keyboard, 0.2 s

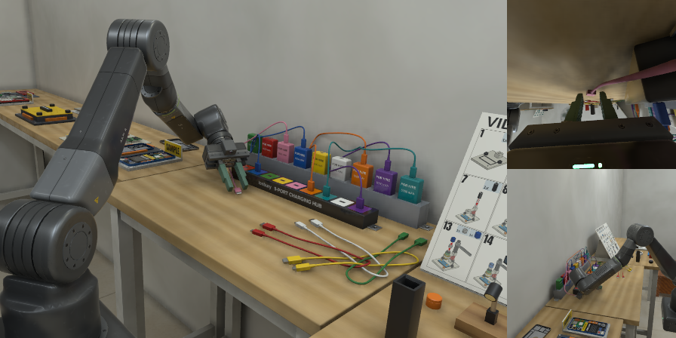R -28 366 1046, 35 57 -74, 90 0 43, 30. Base. Camera 385, 1 29 96, 100 -4 0

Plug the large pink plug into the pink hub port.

> x16
